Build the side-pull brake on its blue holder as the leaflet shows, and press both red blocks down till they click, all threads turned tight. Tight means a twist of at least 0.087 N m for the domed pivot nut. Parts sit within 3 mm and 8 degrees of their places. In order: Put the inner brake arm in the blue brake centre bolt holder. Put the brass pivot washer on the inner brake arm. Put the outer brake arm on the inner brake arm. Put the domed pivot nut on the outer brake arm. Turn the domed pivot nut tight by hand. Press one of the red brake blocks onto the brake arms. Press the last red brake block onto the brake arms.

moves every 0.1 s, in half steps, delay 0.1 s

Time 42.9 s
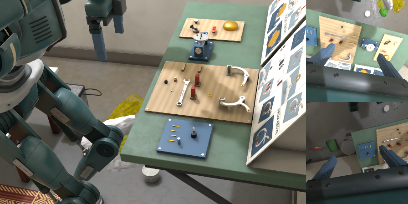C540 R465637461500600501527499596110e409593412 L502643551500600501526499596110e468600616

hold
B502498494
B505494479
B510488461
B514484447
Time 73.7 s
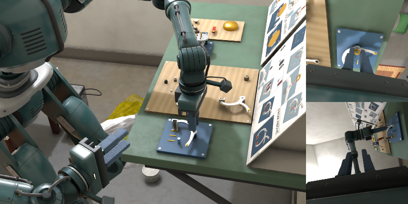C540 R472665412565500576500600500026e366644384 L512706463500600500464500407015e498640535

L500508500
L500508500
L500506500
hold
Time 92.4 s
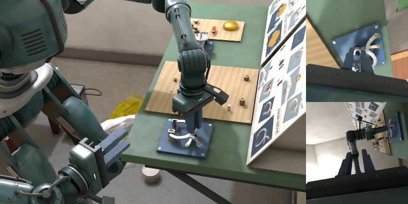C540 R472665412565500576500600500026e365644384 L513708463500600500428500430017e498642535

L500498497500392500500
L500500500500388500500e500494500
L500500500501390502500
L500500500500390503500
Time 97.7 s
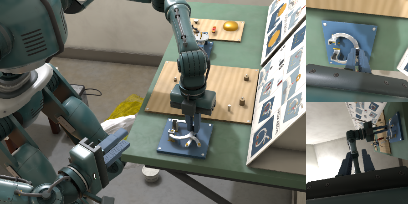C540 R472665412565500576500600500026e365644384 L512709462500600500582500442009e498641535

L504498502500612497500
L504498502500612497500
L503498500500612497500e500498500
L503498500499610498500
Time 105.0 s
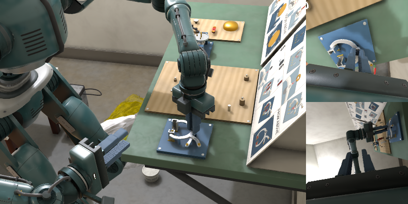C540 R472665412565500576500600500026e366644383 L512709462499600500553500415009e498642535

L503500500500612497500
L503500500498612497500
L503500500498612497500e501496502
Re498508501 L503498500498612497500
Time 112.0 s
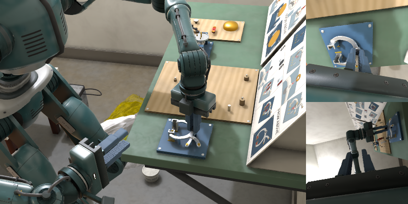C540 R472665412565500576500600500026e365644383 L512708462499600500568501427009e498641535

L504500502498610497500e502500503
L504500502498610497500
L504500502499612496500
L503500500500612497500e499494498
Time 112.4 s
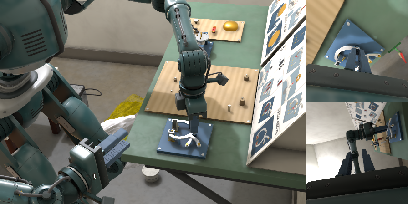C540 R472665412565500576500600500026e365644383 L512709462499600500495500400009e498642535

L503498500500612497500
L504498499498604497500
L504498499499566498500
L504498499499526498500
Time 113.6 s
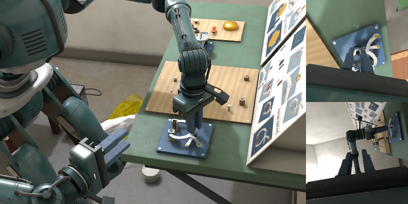C540 R472665412565500576500600500026e366644383 L513708462500600500425500434017e498642535

L500500500501416502500e499496498
L500500500501394502500
L499500498501388502500
L500500500498388501500e502498499
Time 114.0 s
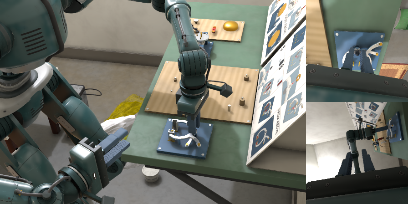C540 R472665412565500576500600500026e366643383 L513708462500600500475500403017e498642535

Re500508500 L500500500498388501500
L500500500501388502500
L500500500501388502500e499496496
L500498500501388502500
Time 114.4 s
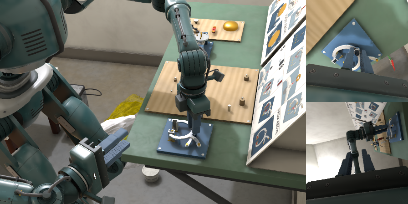C540 R472665412565500576500600500026e365644384 L513709462500600500553500415017e498641535

L500500500500388503500
L500502500500388503500
L500500500501388502500e500494503
L498500501501388502500
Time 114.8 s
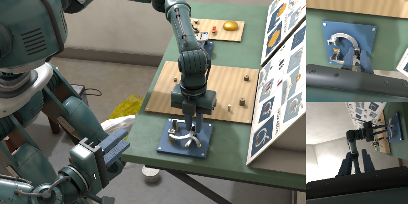C540 R472665412565500576500600500026e365644383 L513708462500600500598500480017e498641535

L500500500501388502500
L500500500501388502500e499494498
L500500500501390502500
L500500500500390500500
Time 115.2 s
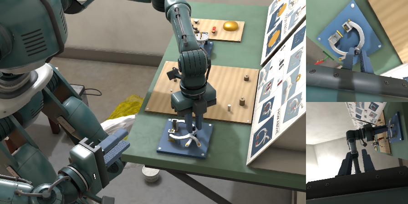C540 R472665412565500576500600500026e366644384 L513708462500600500583500556017e498640535

L500502500500388500500
L500500500498388501500e502498503
L500500500500388503500
L500498500500388503500
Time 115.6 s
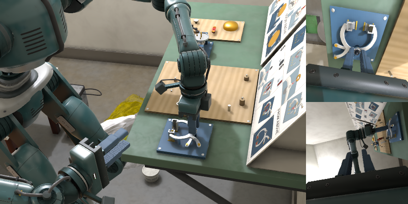C540 R472665412565500576500600500026e365645384 L513709462500600500517500599017e498641535

L500498500501388502500e499492496
L500500500501388502500
L502500499500388500500
L500502500500388500500e500496500
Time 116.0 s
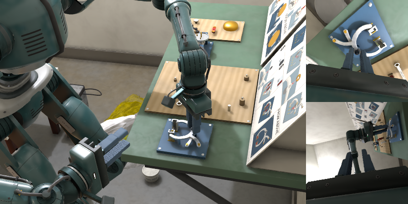C540 R472665412565500576500600500026e365644384 L513708462500600500440500580017e498640535

L500500500500396500500
L500500500498432501500
hold
hold
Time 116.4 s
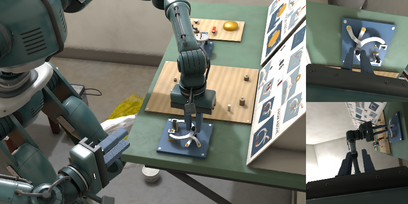C540 R472665412565500576500600500026e366644384 L513709462500600500405500532017e498639535

L500500500500500500494
hold
L500500500
L500500500500500500497
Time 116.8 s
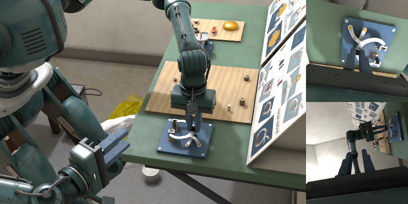C540 R472665412565500576500600500026e366644384 L513709462500600500405500532011e498639535

hold
L502500499500500500497
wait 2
L502500499500508500500
L502500499500544500500
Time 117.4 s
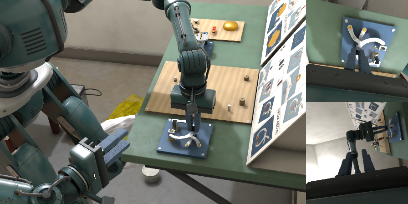C540 R472665412565500576500600500026e366644384 L513709462500600500405500532009e498639535

L502500499500584497500
L502500499500606497500e500498503
L502500499499610498500
L500500500499610498500
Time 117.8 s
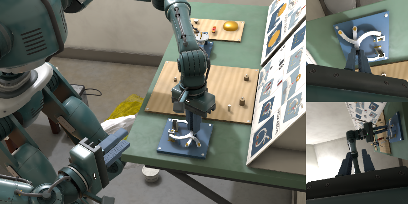C540 R472665412565500576500600500026e365645384 L513709462500600500440500580009e498640535

L500498500499610498500e500498497
L500498500499610498500
L500498500499610498500
L500498500499610498500
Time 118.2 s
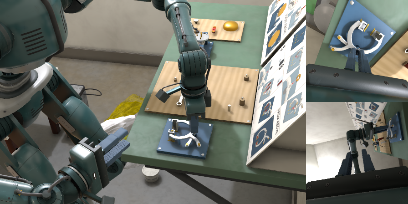C540 R472665412565500576500600500026e366644384 L513709462500600500514500599009e498641535

L501498502500610497500e500498497
L501498502500610497500
L501498502499610498500
L501498502499608498500e502498499
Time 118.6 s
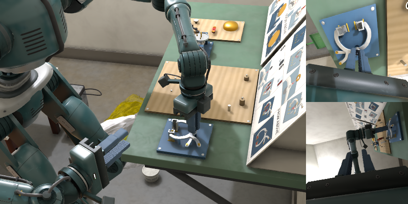C540 R472665412565500576500600500026e366644384 L513709462500600500580500559009e498641535

L501498502499608498500
L501498502499610498500
L501498502499610498500
L501498502499610498500e501496504
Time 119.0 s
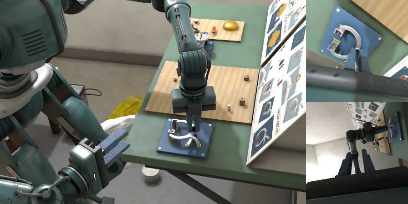C540 R472665412565500576500600500026e365644384 L512709462499600500599501485009e498642535

L501498502499610498500
L503498500500610497500
L503498500500610497500e499500498
L503498500498610497500
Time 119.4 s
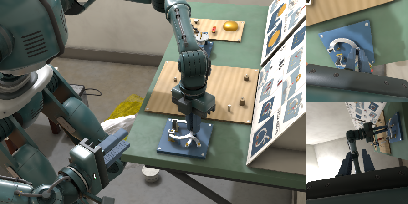C540 R472665412565500576500600500026e365645384 L512709462499600501559501419009e498642535

L503498500498608497500
L503498500499610498500e500496500
L503498500500610497500
L503498500498610497500
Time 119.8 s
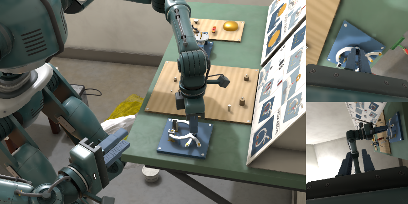C540 R472665412565500576500600500026e366644384 L512709462499600501484501401009e498642535

L503498500498602497500
L503498500499568498500
L501498502500528500504
hold
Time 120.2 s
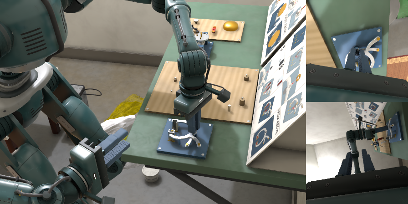C540 R472665412565500576500600500026e366644383 L513709462500600500433500426010e498643535

hold
hold
hold
L501498502500500500510
L501498502500500500509
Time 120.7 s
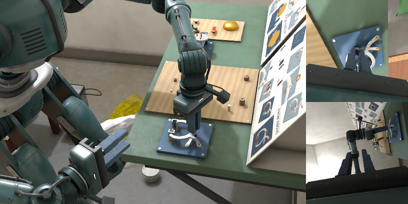C540 R472665412565500576500600500026e366644384 L513709462500600500432500427014e498642535

hold
hold
L500490503
L499472508500498500500e506474511
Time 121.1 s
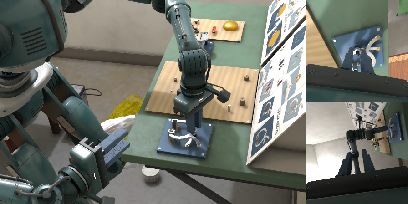C540 R472665412565500576500600500026e366644384 L513708462500600500432500427019e498642536

L501462534500488500511e515468536
L502470576500474500500
L506482614500464500500
L506494631501460502500
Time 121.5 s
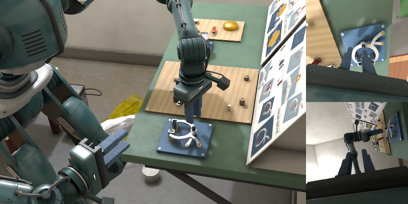C540 R472665412565500576500600500026e365645384 L513702473500600500441500419030e502637551

L506498631501460502500
L505500629501460502500e496494624
L504506608501466502500e489496601
L503514573501476502500e490502566
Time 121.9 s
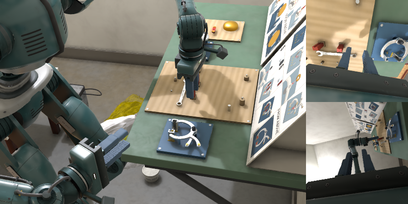C540 R472665412565500576500600500026e366644383 L514701500500600499467500406030e502636576

L502518536501488502500e493504533
Le499502508
L500502503
hold
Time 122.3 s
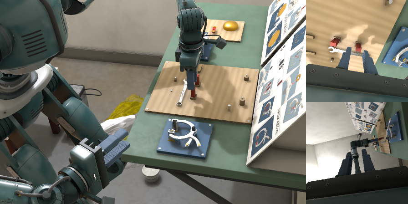C540 R472665412565500576500600500026e365644383 L515703507500600500474500403030e501637580

hold
hold
L505506496500498500493
L507514492
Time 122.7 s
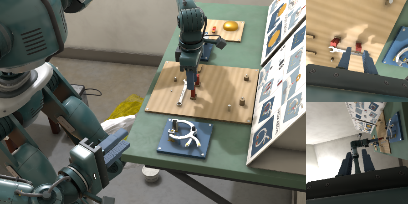C540 R472665412565500576500600500026e366644384 L515704507500600500474500403029e501637580

L505520494
L502520499
L500514500
hold
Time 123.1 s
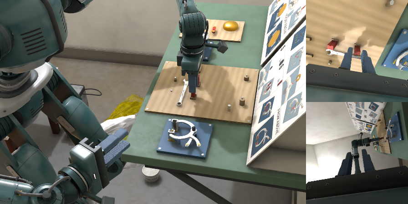C540 R472665412565500576500600500026e366644384 L515708506500600500475500403023e502639578

hold
L500500500500500500477
hold
hold
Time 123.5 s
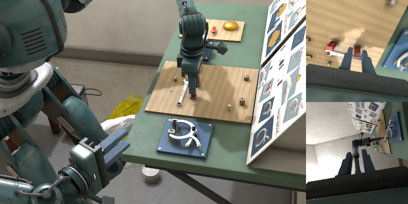C540 R472665412565500576500600500026e366644384 L515708506500600500475500403014e502639578

hold
hold
hold
L500484500
